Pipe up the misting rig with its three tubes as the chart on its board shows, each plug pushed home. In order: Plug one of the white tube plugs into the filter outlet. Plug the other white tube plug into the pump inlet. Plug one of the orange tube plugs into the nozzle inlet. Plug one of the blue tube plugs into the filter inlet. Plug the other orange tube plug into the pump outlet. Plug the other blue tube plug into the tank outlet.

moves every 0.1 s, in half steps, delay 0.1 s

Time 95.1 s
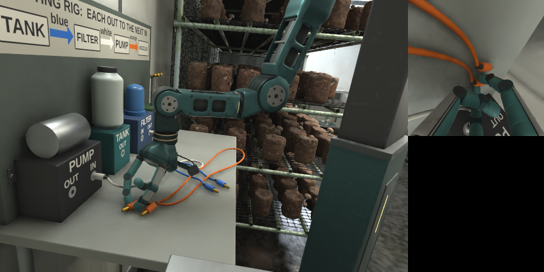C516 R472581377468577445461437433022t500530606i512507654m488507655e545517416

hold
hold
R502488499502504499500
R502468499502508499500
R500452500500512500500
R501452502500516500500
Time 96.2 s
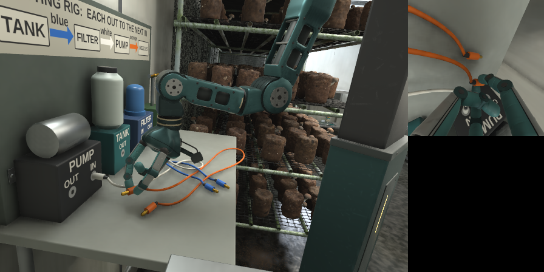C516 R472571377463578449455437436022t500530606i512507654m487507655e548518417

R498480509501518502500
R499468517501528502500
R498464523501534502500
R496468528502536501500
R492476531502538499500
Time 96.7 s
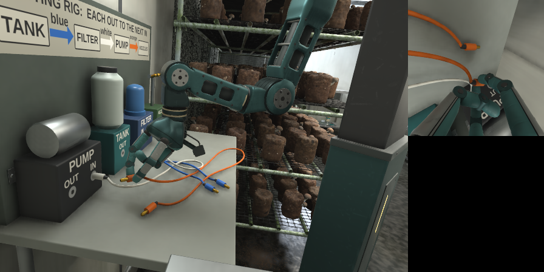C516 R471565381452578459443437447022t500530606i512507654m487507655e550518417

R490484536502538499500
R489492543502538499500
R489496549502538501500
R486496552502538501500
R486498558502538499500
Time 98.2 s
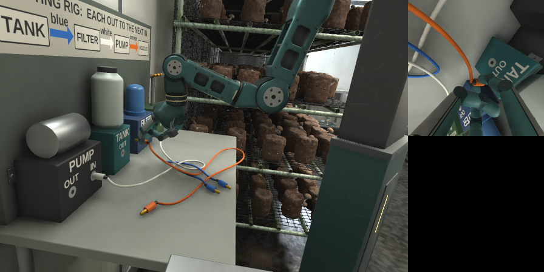C516 R465562434442579521422439514022t500530606i512507655m488507655e549518424

R510500591502508499500
R510500593502506499500
R510498593504504499500
R512500590504504499500
R512500590
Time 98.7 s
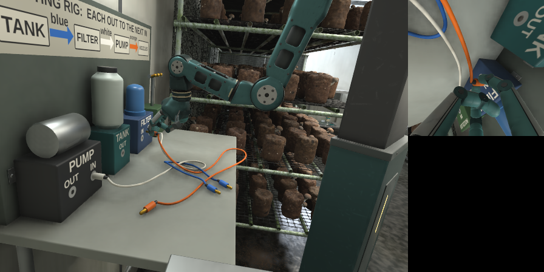C516 R467562457444579525423439518022t500530606i512507655m488507655e549518429

R512500592501502498500
R510498593
R512500592
R512500590502500499500
R514500590504498499500
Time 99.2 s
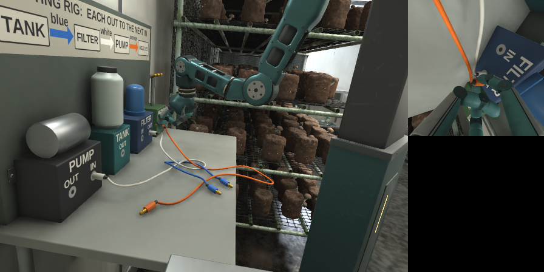C516 R471562481445580526422440519022t500530606i512507655m488507655e546516437

R516500591504494499500
R518502593502490499500
R517500593502488499500
R517500593504486499500
R514500592503486497500
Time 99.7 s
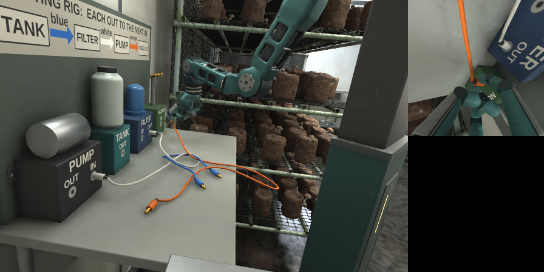C516 R475562505444579523421440512022t500530606i512507655m488507655e542513448

R509500583501486498500
R504498572502486499500
R501500554502488499500
R500500537502490499500
R499498519
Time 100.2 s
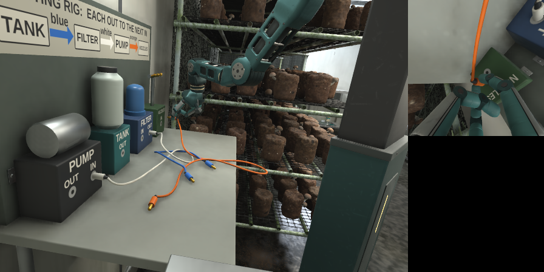C516 R476562523442580517419441501022t500530606i513507655m489507655e538505462

hold
hold
hold
R502502508500508500500
R507502517500516500500
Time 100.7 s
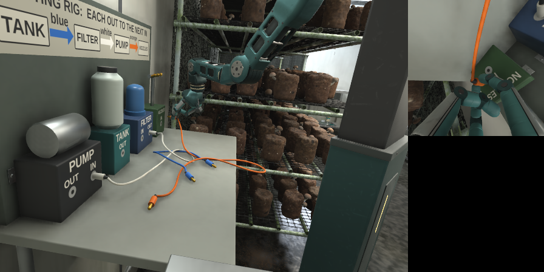C516 R476562525442580517419441500022t500530606i513507655m489507655e537504464

R510502528500524500500
R514504535499530498500
R516504539499534498500
R517504537500536500500
R517502537500536500500
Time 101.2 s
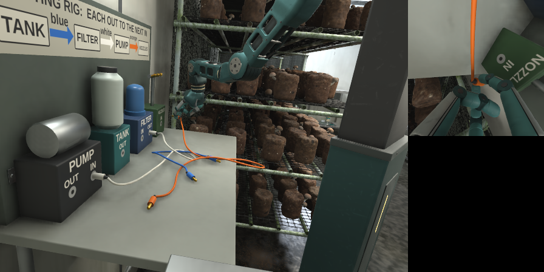C516 R480563533448580531421442520022t500530606i513507655m488507655e536502467

R518504534500534500500
R520504534499534498500
R522504531499534498500
R522504531500536500500
R522504531500534500500
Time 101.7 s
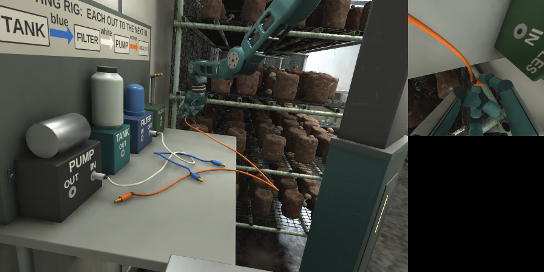C516 R485564542461580545431442543022t500530606i513507655m488507655e534497471

R517504524500528500500
R513500517500520500500
R509502508
hold
R500500500
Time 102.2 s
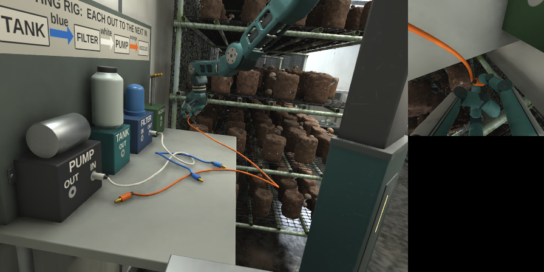C516 R489565547470580551441442556022t500530606i513507655m488507655e533494475

hold
R498498499
R496498493500494500500
R492498486500486500500
R487498477499474498500
R483496471499466498500
R483494470500464500500
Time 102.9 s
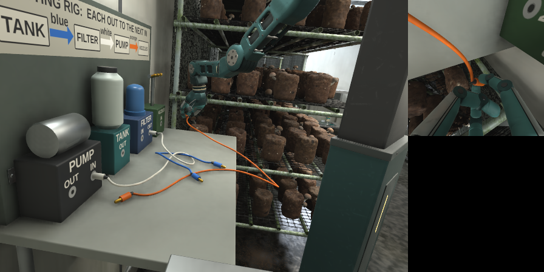C516 R487564545465580548435442549022t500530606i513507655m488507655e534496473

R483494470500464500500
R482496468500464500500
R483496470500464500500
R483498470500464500500
R483496470500464500500
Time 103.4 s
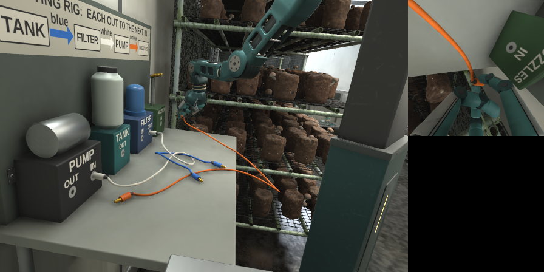C516 R482563536452581534422443526022t500530606i513507655m488507655e536500469

R483498470500464500500
R483498471500464500500
R484498473500468500500
R487498477500472500500
R491498482500480500500
